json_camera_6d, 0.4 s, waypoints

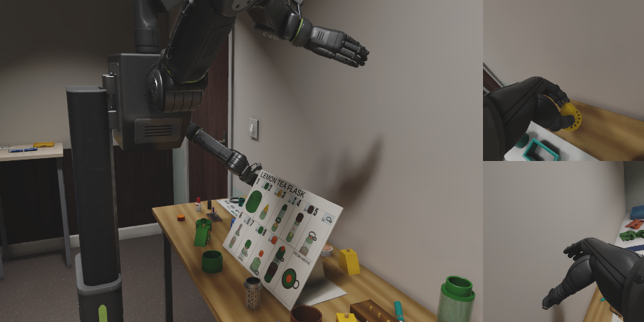R 253 -260 946, 64 28 72, 69 22 -69, 81, tips 13 -10 103, 18 89 104, 3 90 105, -11 90 102, -24 88 86. L 101 142 1594, 44 90 6, -33 22 -92, 22, tips 13 -22 104, 20 -56 105, 5 -56 105, -8 -33 52, -18 -33 47. Base. Camera 586, 2 -97 -24
{"right": {"position": [0.253, -0.260, 0.946], "rotation": [0.354, -0.934, 0.050, 0.686, 0.223, -0.692], "gripper": 0.081, "thumb": [0.013, -0.010, 0.103], "index": [0.018, 0.089, 0.104], "middle": [0.003, 0.090, 0.105], "ring": [-0.011, 0.090, 0.102], "little": [-0.024, 0.088, 0.086]}, "left": {"position": [0.101, 0.142, 1.594], "rotation": [0.834, -0.386, -0.394, -0.330, 0.223, -0.917], "gripper": 0.022, "thumb": [0.013, -0.022, 0.104], "index": [0.020, -0.056, 0.105], "middle": [0.005, -0.056, 0.105], "ring": [-0.008, -0.033, 0.052], "little": [-0.018, -0.033, 0.047]}, "base": [0.000, 0.000, 0.000]}

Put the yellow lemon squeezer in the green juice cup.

{"right": {"position": [0.253, -0.260, 0.946], "rotation": [0.353, -0.934, 0.051, 0.686, 0.221, -0.693], "gripper": 0.081, "thumb": [0.013, -0.010, 0.103], "index": [0.018, 0.089, 0.104], "middle": [0.003, 0.090, 0.105], "ring": [-0.011, 0.090, 0.102], "little": [-0.024, 0.088, 0.086]}, "left": {"position": [0.052, 0.090, 1.537], "rotation": [0.762, -0.347, -0.547, -0.510, 0.200, -0.837], "gripper": 0.007, "thumb": [0.014, -0.038, 0.100], "index": [0.019, -0.047, 0.102], "middle": [0.005, -0.048, 0.102], "ring": [-0.008, -0.033, 0.049], "little": [-0.018, -0.033, 0.045]}, "base": [0.000, 0.000, 0.000]}
